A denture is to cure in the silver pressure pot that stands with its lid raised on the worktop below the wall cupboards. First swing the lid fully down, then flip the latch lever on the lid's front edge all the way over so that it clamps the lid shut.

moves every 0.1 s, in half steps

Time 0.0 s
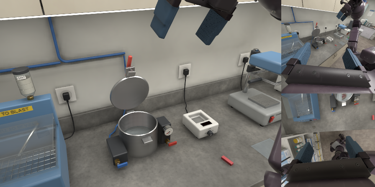C529 R516518337463590522586524545094e599531344 L448522247541507591591501458094e416596167

R500500500500500500460
R498514504502500500460
R496538510504502502460e504526522
R495560524506504504500e515538526
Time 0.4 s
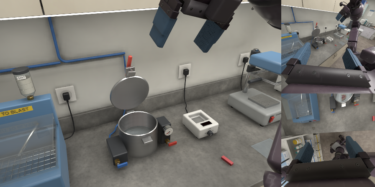C529 R516524339463590524586524545094e599534347 L448522247541507591591501458094e416596167

R493576534510502504500e522542522
R489582542512502504500e530538509
R485582554512504504500e532536501
R483576568514506504473e528532501
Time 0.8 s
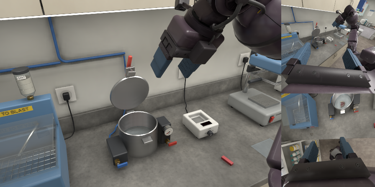C529 R513542349461586533586523545057e606542350 L448522247541507591591501459094e416596167

R480568578514506504500e524522495
R478558584514504506500e520510490
R476550589514504506500
R474540595514506504500
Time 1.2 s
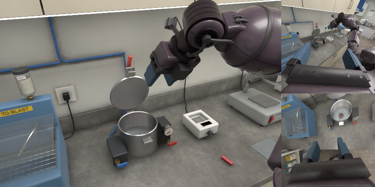C529 R508554367459580543587521544052e609546349 L448522247541507591591501459094e416596167

R474534599514506504500
R474526603516506506500
R474520603516504506500
R472512605514504506500
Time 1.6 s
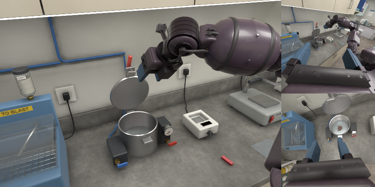C529 R502560389458574552588519544052e606545351 L448522247541507591591501459094e416596167

R470508607514506506500
R470506607516506506500
R470502605516506506500
R474498599516506506500
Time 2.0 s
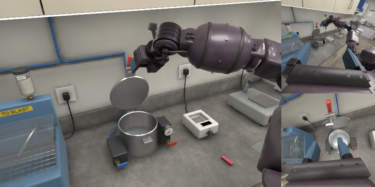C529 R496561411457566561589518542052e599547358 L448522247541507591591501459094e416596167

R478498582514506504500
R483498560510504504500
R491496540508502504500
R497496524
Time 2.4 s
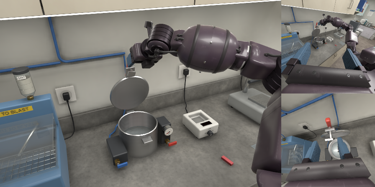C529 R493561423457561567589517542052e593550362 L448522247541507591591501459094e416596167

R498498510502502500500
hold
hold
hold
R492500522500500500488
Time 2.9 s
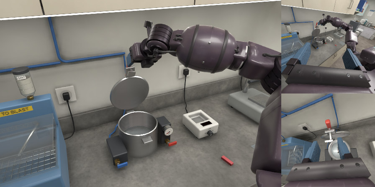C529 R493561424458561567590517541052e592550363 L448522247541507591591501459094e416596167

R481502546
R471506565
R469506571
R475506559
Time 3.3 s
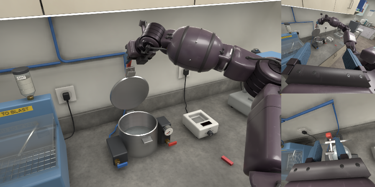C529 R487562436458561567590517541040e583556369 L448522247541507591591501459094e416596167

R483510542502502502500
R489514528
R492514518
R496508510
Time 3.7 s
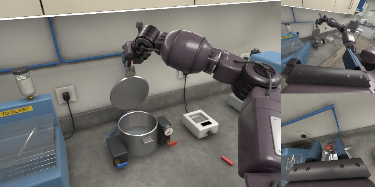C529 R485565443458560568590517541040e578559372 L448522247541507591591501459094e416596167

hold
hold
R500500500500500500473
R500502500
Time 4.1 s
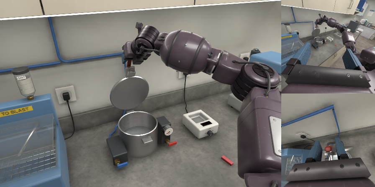C529 R484565444458560568590517541040e578560372 L448522247541507591591501459094e416596167

hold
hold
hold
hold
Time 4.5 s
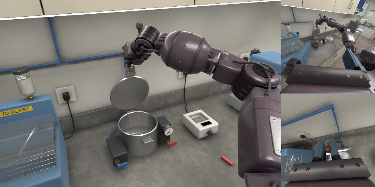C529 R485565444458560568590517541016e578560372 L448522247541507591591501459094e416596167

hold
hold
R506504480496498498495
R515508458494496496500
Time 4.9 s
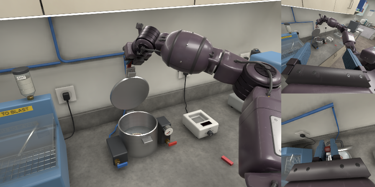C529 R486566441458562567590516541016e579559371 L448522247541507591591501458094e416596167

R525518433490494494500
R530526417486492490500
R532536413486492488500
R532542415486492488500
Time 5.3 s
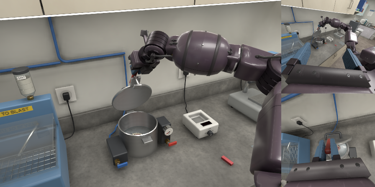C529 R493571424459569560588513545016e590551364 L448522247541507591591501458094e416596167

R532550417484492488500
R530556421484492488500e539480469
R528562425484494488500e533486473
R527566429486494488500e527486475
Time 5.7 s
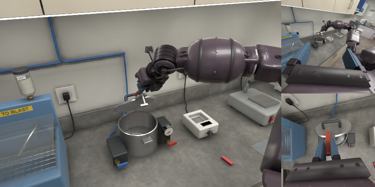C529 R499584407463578550587510548016e598546357 L448522247541507591591501458094e416596167

R527570433486494486500
R525574437486494486500
R523578444484494488500
R521580448486496486500
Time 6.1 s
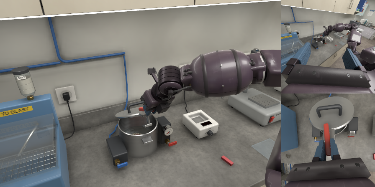C529 R505600395469586541586507551016e602543353 L448522247541507591591501458094e416596167

R519584452486496486500
R515584458488496486500
R513578466488498488500
R509570472490498488500
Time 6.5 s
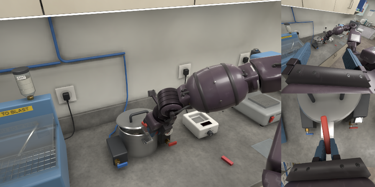C529 R508618387477591534586502552016e599544355 L448522247541507591591501459094e416596167

R508556480492498490500
R504544484492498494500
R504532488494498496500
R502520490496498496500
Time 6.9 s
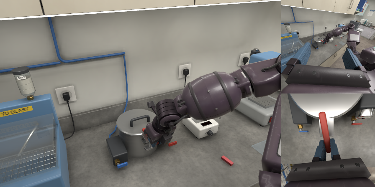C529 R509627386481593531585500552016e596546359 L448522247541507591591501459094e416596167

R502512490
R500514492496500498500
R500514494
R498512496496498498500
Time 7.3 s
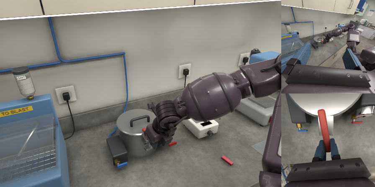C529 R510628385482594530586500552016e595546359 L448522247541507591591501459094e416596167

hold
hold
R496506496494508498500
R494504494492520496500
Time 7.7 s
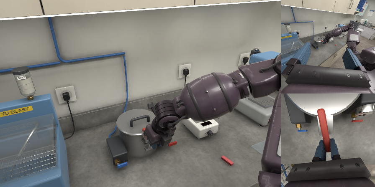C529 R509628384485594529588499548016e595547360 L448522247541507591591501459094e416596167

R492504494488528496500
R490504492486532496500
R490504492486536496500
R488504494486536496500
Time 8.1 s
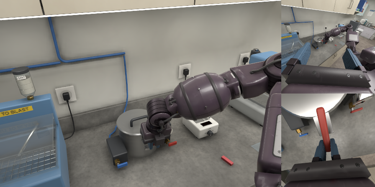C529 R508628383494597524597500524016e591550363 L448522247541507591591501459094e416596167

R488504494486536498500
R488504494484536500500
R488506496484536500500
R486506496484536500500
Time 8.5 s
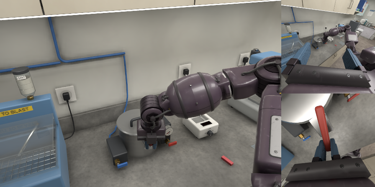C529 R505628382501599516600500498016e587554367 L448522247541507591591501459094e416596167

R486506496484536502500
R486506498486538502500
R484506498486536504500
R484506500486536506500
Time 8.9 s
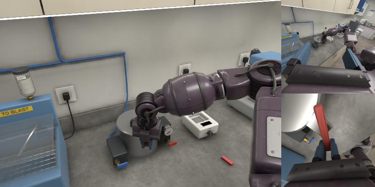C529 R502628382502600506596500471016e584557369 L448522247541507591591501459094e416596167

R484506500486536506500
R484506502486536506500
R484506502486536508500
R484504504486538508500
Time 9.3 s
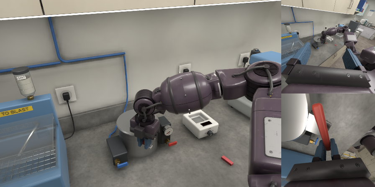C529 R500628383498600497585500447016e583558370 L448522247541507591591501459094e416596167

R484504504488538508500
R484504506490536510500
R484504506490536512500
R484504508490538512500
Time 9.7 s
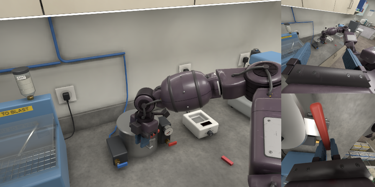C529 R497628385490599491567500426016e583558370 L448522247541507591591501459094e416596167

R484504508490536512500
R484504510490536512500
R484504510492536512500
R486504512494536512500
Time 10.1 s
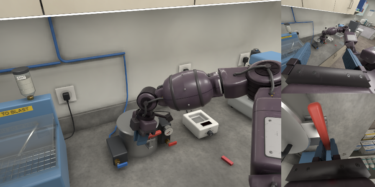C529 R495628387480598490545500411016e584558369 L448522247541507591591501459094e416596167

R488506510496530512500
R490506508496522510500
R492506506498514506500
hold
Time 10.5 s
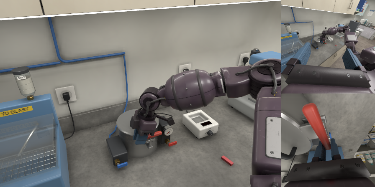C529 R494628388475596491533500406017e585556368 L448522247541507591591501459094e416596167

R492504506500504502505
hold
hold
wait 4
R494504506502502502533
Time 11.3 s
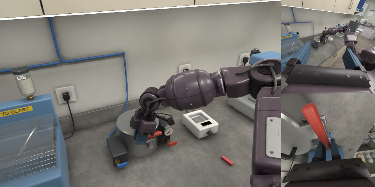C529 R494628388474596491533500406024e585556368 L448522247541507591591501459094e416596167

hold
R498502502500502500500
hold
hold
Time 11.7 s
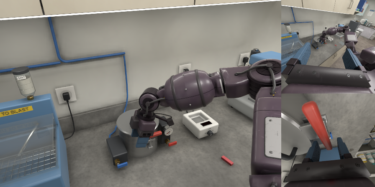C529 R494628388474596491532500405050e585557369 L448522247541507591591501459094e416596167

hold
R502494500
R506484500
R510470500502500500500e514492492
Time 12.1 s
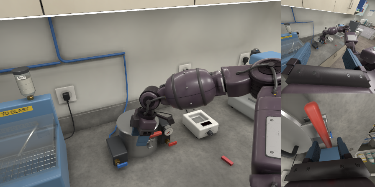C529 R494626388474596491532500405050e585556368 L448522247541507591591501459094e416596167

R514458498508502498500e522486486
R520444494516504498500e528476477
R528436483524506495500
R531432471530508493500
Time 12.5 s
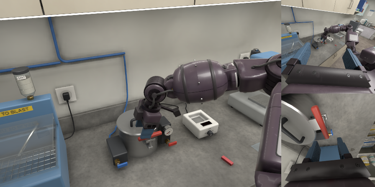C529 R499613386476597506529513405050e592551363 L448522247541507591591501458094e416596167

R533436461532508493500
R529448461528508495500
R523464465522506496500
R515480476512504496500
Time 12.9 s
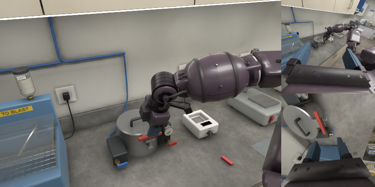C529 R505603378480595525525530408050e598544355 L448522247541507591591501458094e416596167

R506492490504502498500
hold
hold
hold
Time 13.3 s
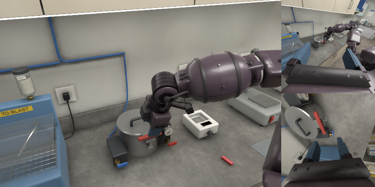C529 R505603377481595526524530408050e599543355 L448522247541507591591501458094e416596167

hold
hold
hold
hold
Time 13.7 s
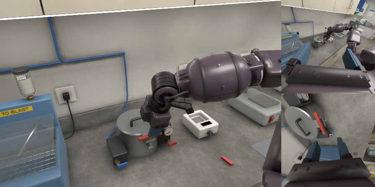C529 R505603377481595526525530408050e599543355 L448522247541507591591501459094e416596167

hold
hold
hold
hold
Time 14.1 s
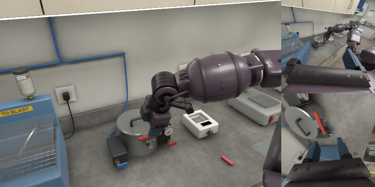C529 R505603377481595526525530408050e599543355 L448522247541507591591501459094e416596167

done
